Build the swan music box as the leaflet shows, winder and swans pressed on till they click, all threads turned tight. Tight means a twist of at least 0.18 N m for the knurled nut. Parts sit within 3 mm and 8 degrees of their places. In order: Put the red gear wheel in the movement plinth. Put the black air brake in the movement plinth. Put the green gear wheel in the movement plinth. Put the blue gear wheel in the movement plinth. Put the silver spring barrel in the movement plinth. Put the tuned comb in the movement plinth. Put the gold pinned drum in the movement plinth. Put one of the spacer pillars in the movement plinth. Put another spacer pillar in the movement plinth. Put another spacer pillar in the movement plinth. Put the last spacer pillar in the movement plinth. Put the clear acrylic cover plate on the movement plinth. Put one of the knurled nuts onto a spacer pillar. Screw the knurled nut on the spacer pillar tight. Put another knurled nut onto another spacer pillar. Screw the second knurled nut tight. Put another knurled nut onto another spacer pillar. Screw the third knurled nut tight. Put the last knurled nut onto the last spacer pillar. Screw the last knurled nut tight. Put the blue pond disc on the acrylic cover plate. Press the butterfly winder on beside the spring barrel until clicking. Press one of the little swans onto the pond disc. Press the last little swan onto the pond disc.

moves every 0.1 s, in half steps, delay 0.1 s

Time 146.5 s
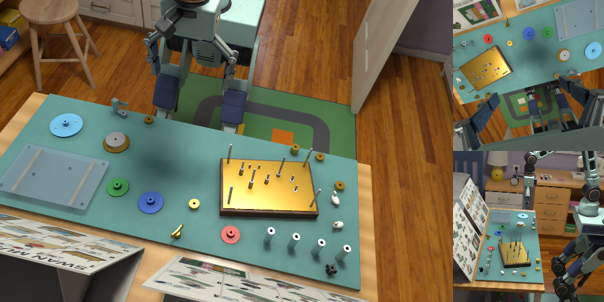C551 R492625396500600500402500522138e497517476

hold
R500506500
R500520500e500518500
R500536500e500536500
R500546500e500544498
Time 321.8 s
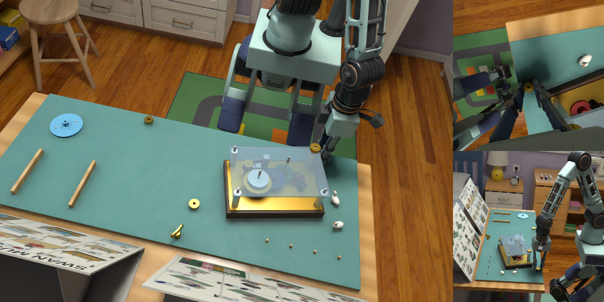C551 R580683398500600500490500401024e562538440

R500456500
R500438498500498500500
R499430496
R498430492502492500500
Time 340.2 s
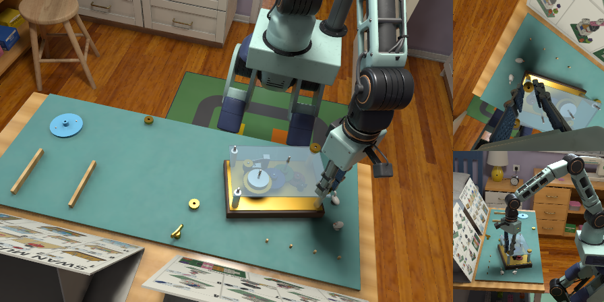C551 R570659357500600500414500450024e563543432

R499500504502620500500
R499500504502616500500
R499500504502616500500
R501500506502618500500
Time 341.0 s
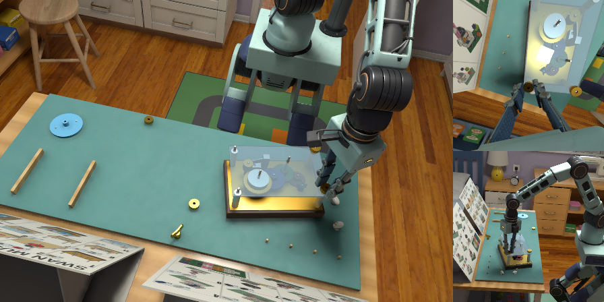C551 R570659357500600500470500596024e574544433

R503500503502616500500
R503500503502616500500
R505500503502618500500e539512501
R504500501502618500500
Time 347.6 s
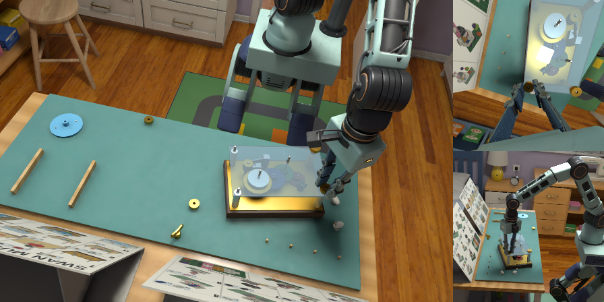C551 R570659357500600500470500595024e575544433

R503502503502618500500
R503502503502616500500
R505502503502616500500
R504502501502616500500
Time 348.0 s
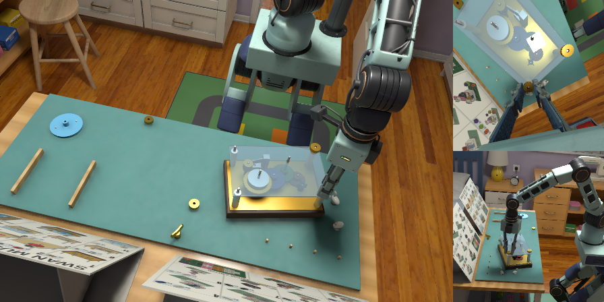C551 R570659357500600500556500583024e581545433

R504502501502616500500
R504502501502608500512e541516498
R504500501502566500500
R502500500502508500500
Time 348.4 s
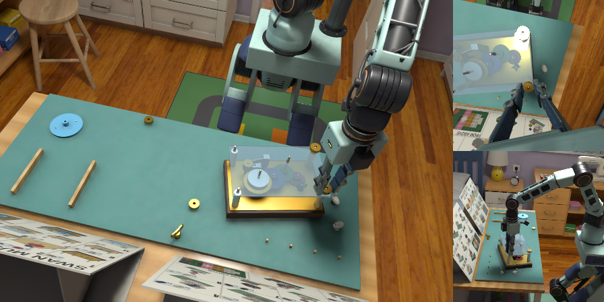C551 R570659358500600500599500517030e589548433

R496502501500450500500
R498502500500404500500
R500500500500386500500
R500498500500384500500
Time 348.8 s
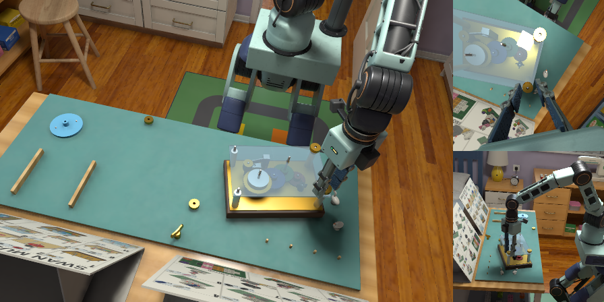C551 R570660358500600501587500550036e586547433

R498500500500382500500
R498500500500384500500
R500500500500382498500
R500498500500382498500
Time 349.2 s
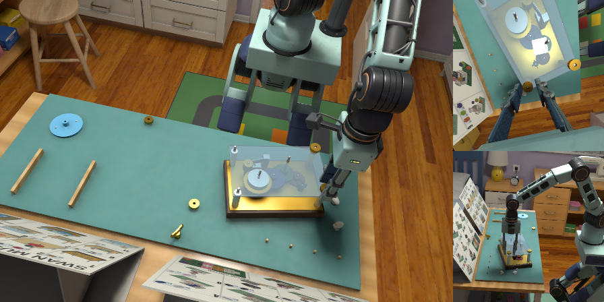C551 R570660358500600501505499600036e579545432

R498498500500382500500
R500500500500384500500
R500502500500384500500
R500500498500382500500
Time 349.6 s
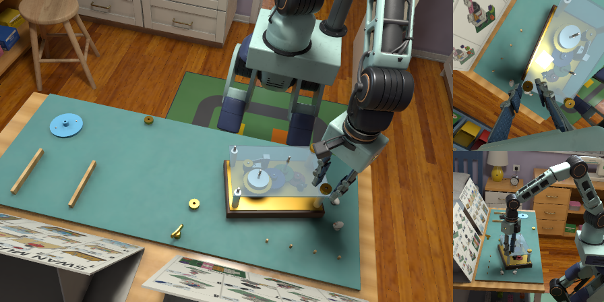C551 R570660358500600500425500567036e572544432

R500500498500382498500
R500500500500382498500
R498500500500382500500
R500500500500384500500
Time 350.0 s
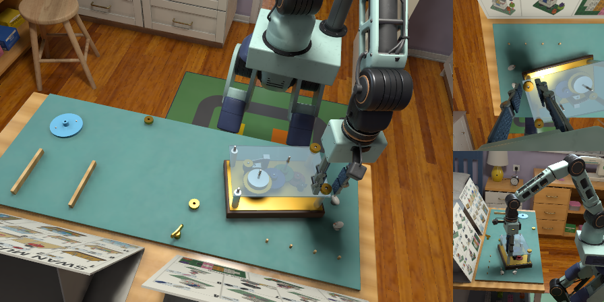C551 R570660358500600500401500484036e566543432

R500500498500382500500
R500500498500392500464
R502500500500434500500
R500500500500490500500
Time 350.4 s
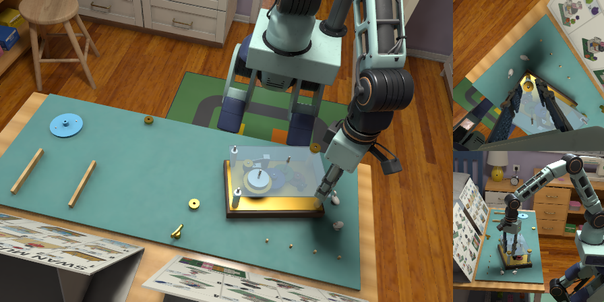C551 R570660357500600500444500417033e560543431

R500500500500548500500
R500500502500590500500
R500500502500606500500
R500500502500608500500
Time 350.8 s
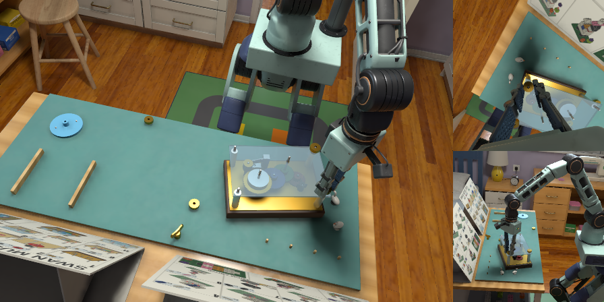C551 R570660357500600500415500448024e562543431

R500500502500610500500e532500503
R500500502500612500500
R500500502500610500500
R500500502500610500500
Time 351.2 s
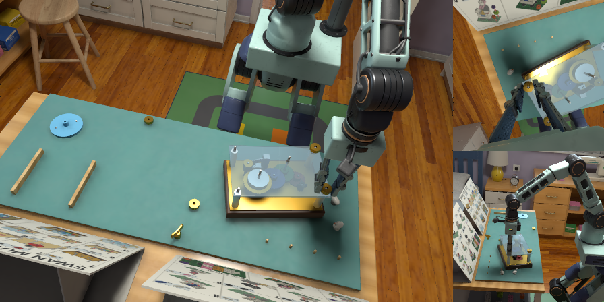C551 R570660357500600500404500528024e568543432

R500500502502610500500
R500500502502606500500
R499498502500580502500
R499498502500552500500
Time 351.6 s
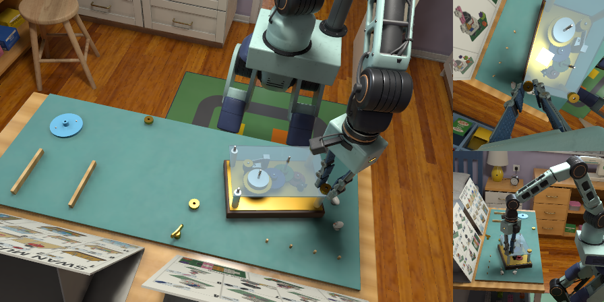C551 R570660357500600500451500587024e573544432

R498498500500528500500
hold
hold
hold
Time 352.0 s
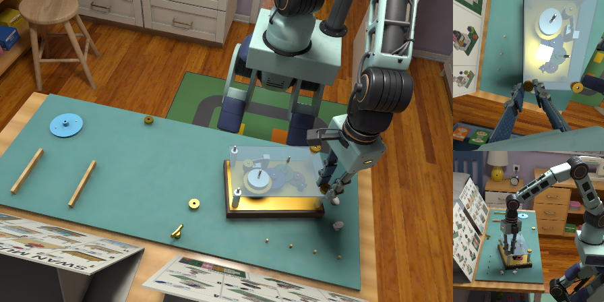C551 R570660357500600500467500594024e575544432

hold
R497496503500530500500
R497498503500560500500
R497496503500570502500
R497496503502566501500
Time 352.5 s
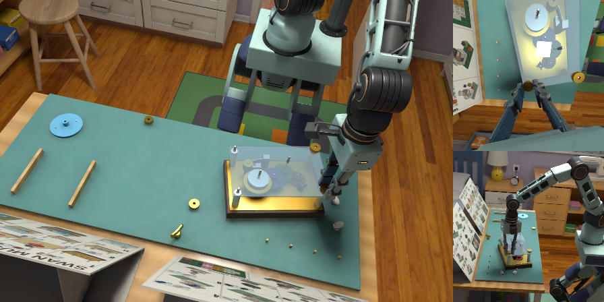C551 R570660357500600500495500600024e576544433

R499496502502540500500
R499496504500516500500
hold
hold
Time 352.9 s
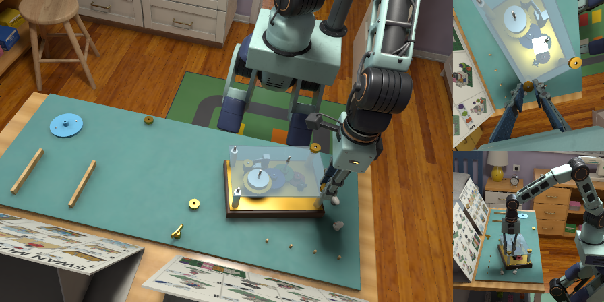C551 R570660357500600500519500598024e579545433

hold
R499496504500500500512
hold
hold
hold
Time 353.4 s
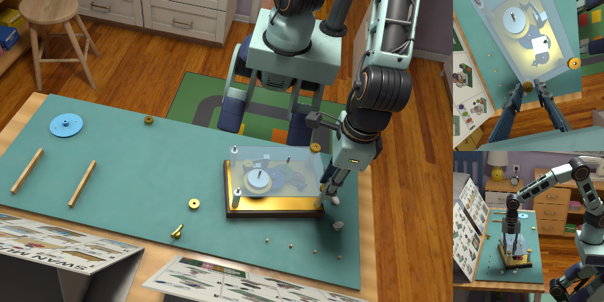C551 R570660358500600500519500598036e579544433

R500490498
R498470499500496500500
R484460500500486500500
R461462501500468500500
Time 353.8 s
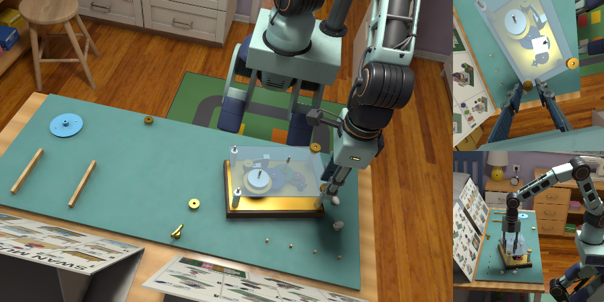C551 R570657358500600500518500598036e578544434

R440476498500452500500
R428492499500440500500
R424504500502438500500
R421506498500436500500
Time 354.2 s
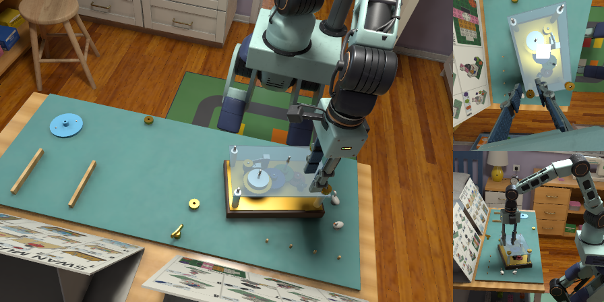C551 R558651358500600500484500599036e571541435

R421504498500434500500
R424504500500436502500
R422504500500436502500
R421504498500434500500
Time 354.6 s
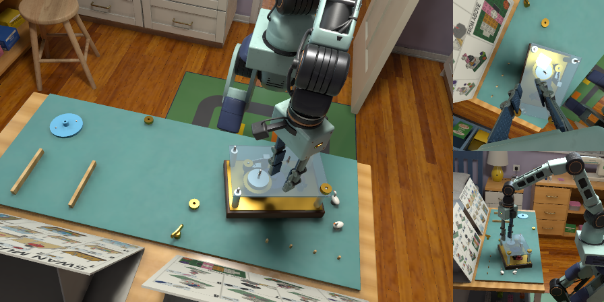C551 R541652358500600501440500580036e562542433

R422504500500436500500
R424506500498436500500
R421504498498436500500
R421504498500436500500
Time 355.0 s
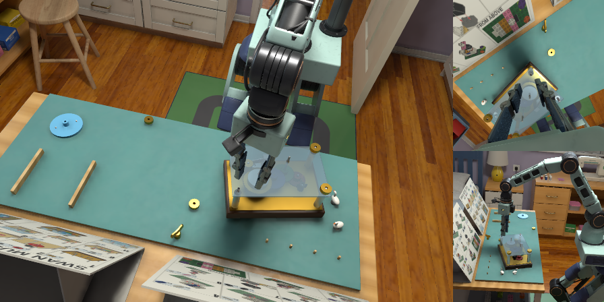C551 R524653358500600500409500542036e553544431

R424508500500436500500
R422516500500434500500e460518487
R430530500498442500500
R446546498499454502500
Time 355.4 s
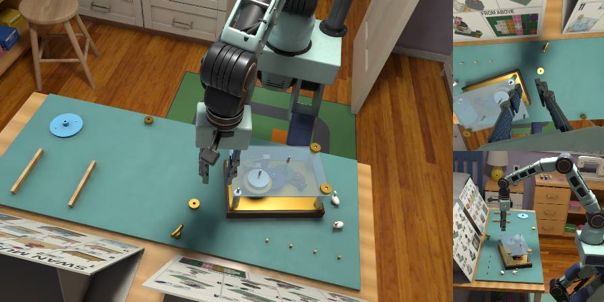C551 R507655358501600501400501494036e542548428

R461558499500468502500
R477564499500480500500
R488556501498490500500
R496538501
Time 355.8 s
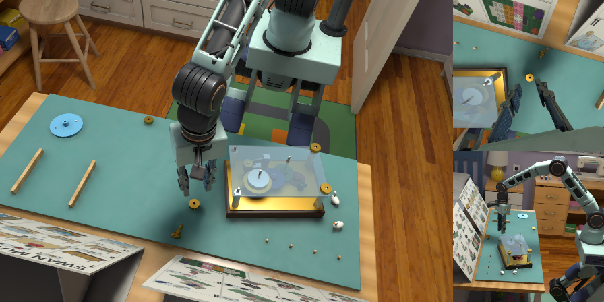C551 R498667358501600501405501468036e535554424

R500520500
R500512500
R500506500
hold
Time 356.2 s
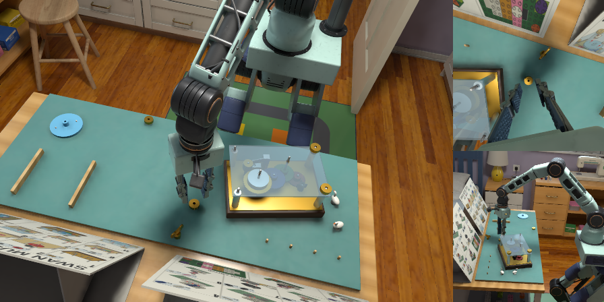C551 R497673358500600500406500467036e534555422

hold
hold
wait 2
R500514498
R501528498
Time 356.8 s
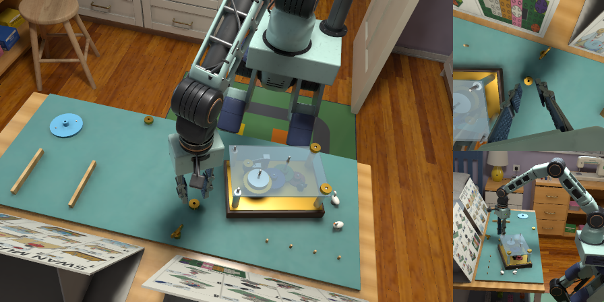C551 R497674358500600500406500467036e534556422

R501536498
R500532498
R500526500
R500518500
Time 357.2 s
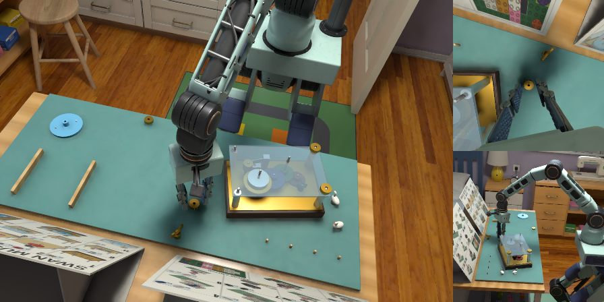C551 R497681357500600500406500467036e533559419

R500510500
R500506500
hold
hold
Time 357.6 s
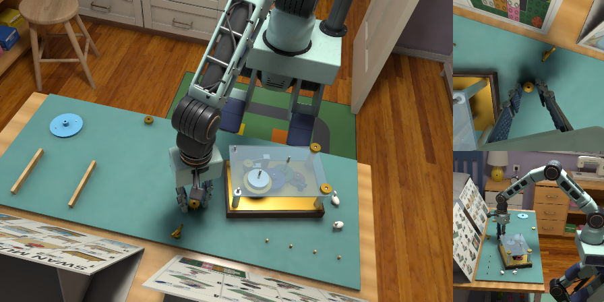C551 R497683357500600500406500467036e532560418

R500500500500500500464
hold
hold
hold
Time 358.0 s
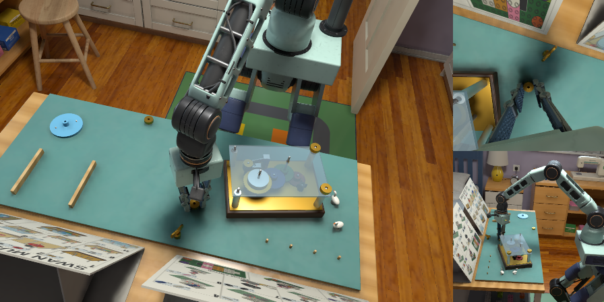C551 R497683357500600500406500467025e532560418

hold
hold
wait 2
R500478500
R500454500
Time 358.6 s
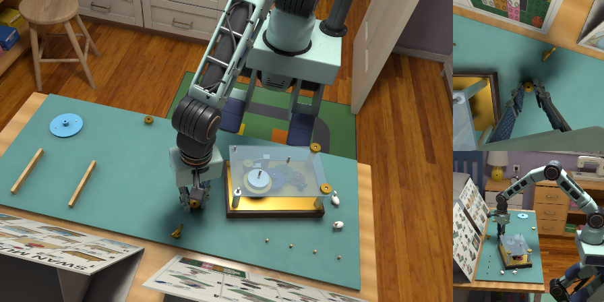C551 R497683357500600500406500467024e532560418

R500436500502498500500
R502430500502496500500
R504428499500490500500
R508430500500482500500
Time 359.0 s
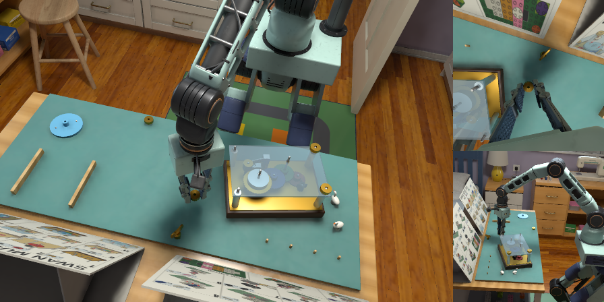C551 R498671357500600500406500466024e534555423

R512436499500468500500
R518442498500452500500
R522464497502442500500
R526482496502436500500
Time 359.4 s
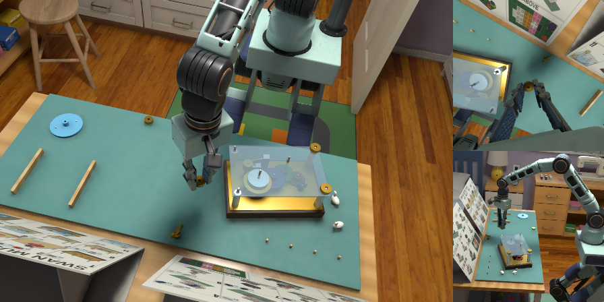C551 R500656357500600500417500444024e536549429

R526494496500434500500
R529496499500434500500
R528498497500434500500
R526500498500434500500
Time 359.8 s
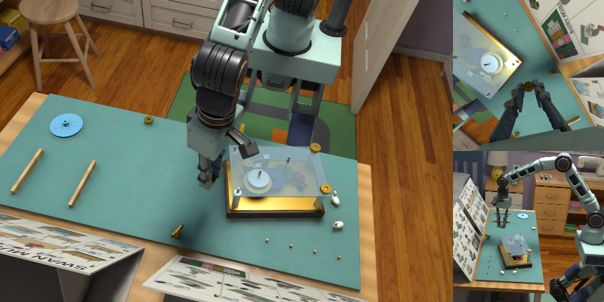C551 R506654357500600500454500411024e536548431

R526500498500432498500
R526498498500434498500
R526498498500432500500
R526498498500432500500
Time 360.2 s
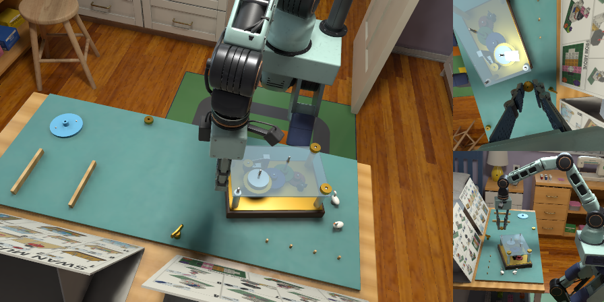C551 R512653356500600500503500400024e535547432

R526498498500434500500
R526498498500434500500
R524500496500440500500
R522500497500448498500
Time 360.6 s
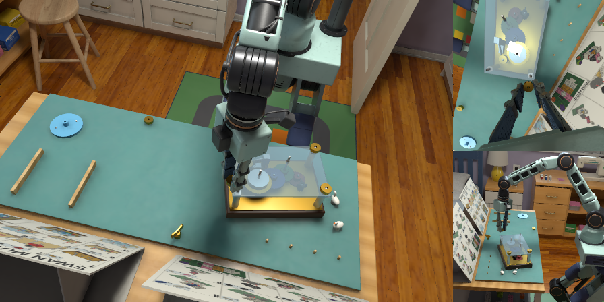C551 R518653355500600500551501414024e534546433

R514504499500464498500
R510506500500476500500
R506508499500488500500
R502506500500496500500
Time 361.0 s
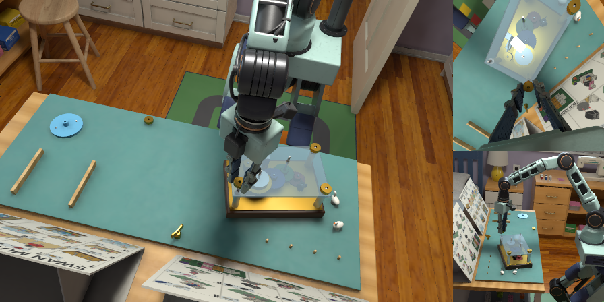C551 R521654355500600500575500433024e533547433

hold
hold
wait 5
R500502500
R500506500
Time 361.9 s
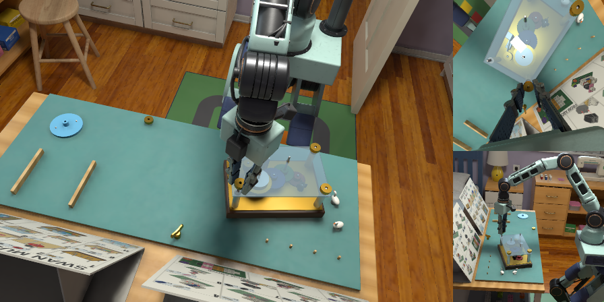C551 R521655355500600500576500435024e533547433

R498508500
R498508500
R498508500
R500508500
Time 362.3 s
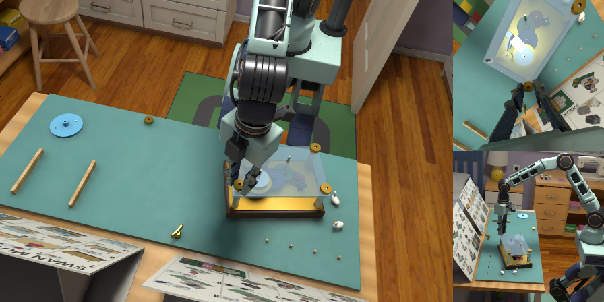C551 R521656355500600500576500435024e532547433

R500508500
R500510500
R500508500
R500506500500508500500
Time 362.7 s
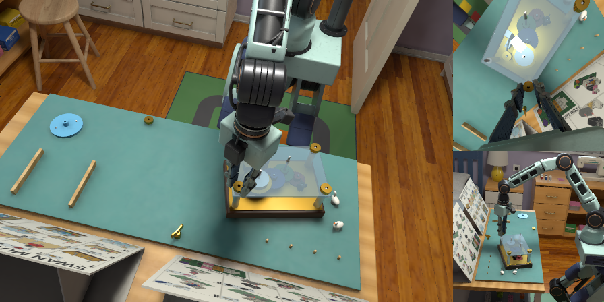C551 R521658355500600500576500435024e532548432

R500502500500548500500
R500502500500594500500
R498502500500616500500e535494492
R498502500500618500500
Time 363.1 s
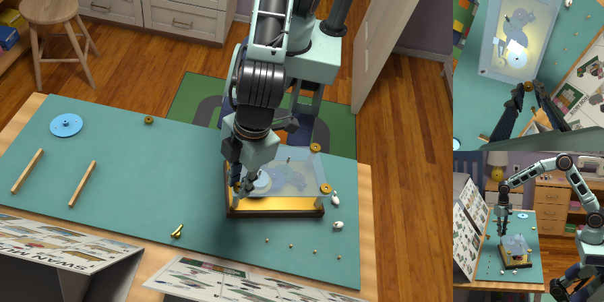C551 R521659355500600500557500418024e534548431

R498502500500618502500
R498502500500618502500
R499502502500618500500
R499502502500618500500
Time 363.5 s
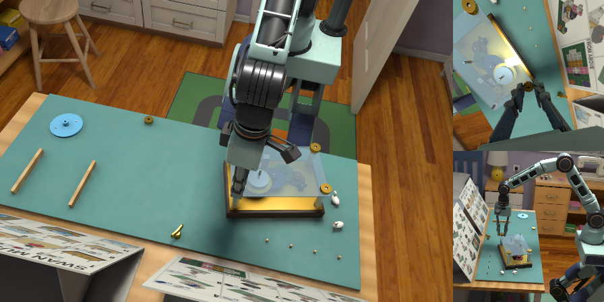C551 R521659355500600500462500408024e541547430

R499502502500620500500
R499502502502618500500
R499502502502616500500
R499502502502618500500
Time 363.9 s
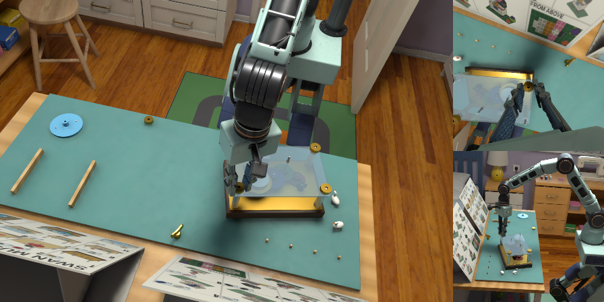C551 R521659355500600499404500472024e547547428

R499502504500618500500
R501502504500618502500
R501502504502618500500
R501502504502618500500
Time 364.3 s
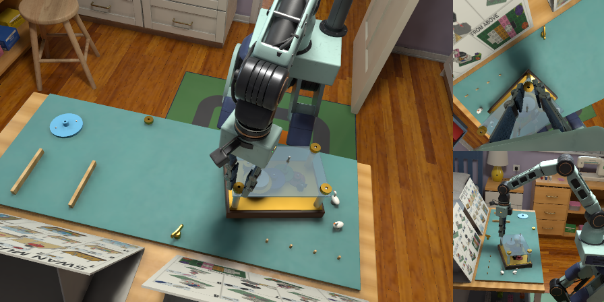C551 R521659355499600499418500557024e553547426

R501502504502618500500e536510485
R501502504500618500500
R500502502502616500500
R500502502502618500500
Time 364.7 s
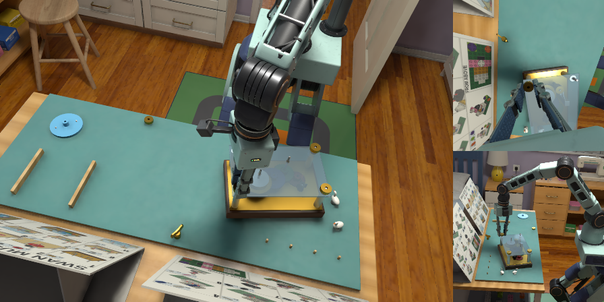C551 R521659355500600500493500600024e560549424

R502502501500620502500
R502502501502620501500
R502502501502616500500
R500502502500618500500
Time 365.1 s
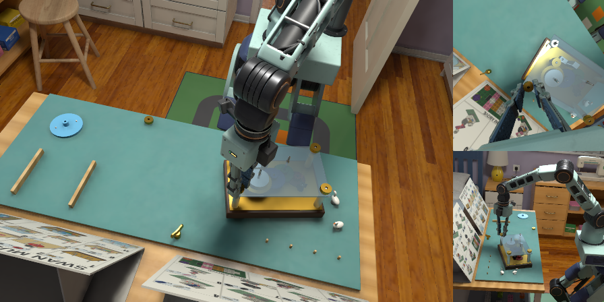C551 R521659355500600501573500568024e567552421

R500502500500616500500
R500502500500608500512e535524483
R502500501500566500500
R502496501500510500500
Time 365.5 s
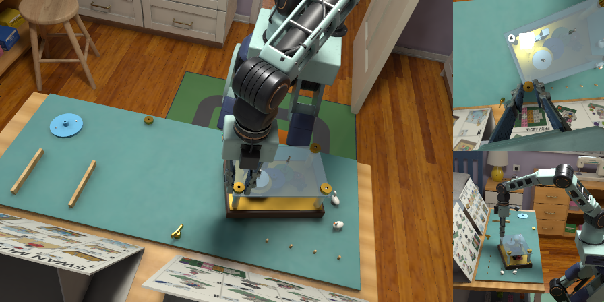C551 R521659355500600500600500497025e573556417

R499498502500450500500
R498500500500404500500
R500500500500386500500
R500498500500382500500
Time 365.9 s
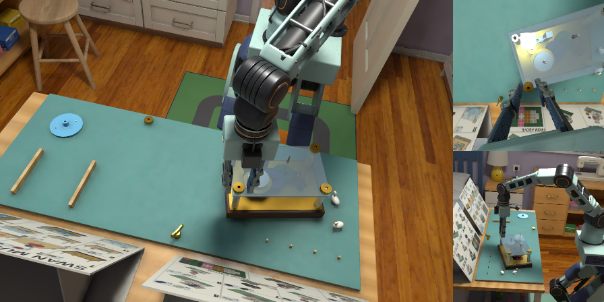C551 R521659355500600500599500516036e571554419

R500500500500384500500
R500500500500384500500
R498500500500384500500
R498498500500386500500
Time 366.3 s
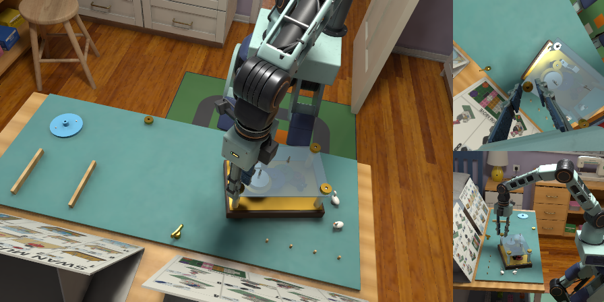C551 R521659355500600500559500581036e564551422

R498500500500384500500
R500500500500384500500
R500500500502386500500
R500500500502382500500
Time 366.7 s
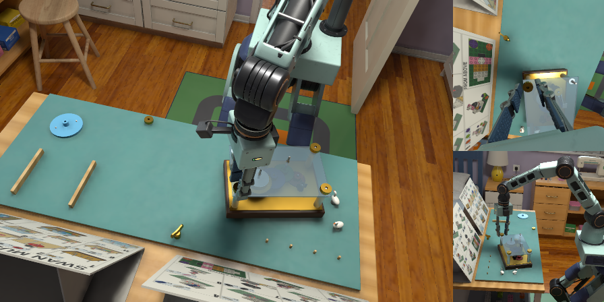C551 R521659355499600500466500594036e558548425

R500500500500382498500
R500500500500386498500
R500500498500384500500
R500500498500384500500
